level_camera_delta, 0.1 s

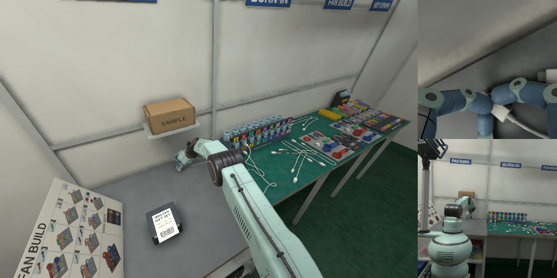R -193 723 727, -55 78 30, 68 63 -38, 7, tips 0 -2 128, 15 5 131, -16 6 131. Base. Camera 731, 0 59 81, 100 0 0

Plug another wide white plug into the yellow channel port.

R501497499500500500493t500500501i492499496m508498495 B500500500
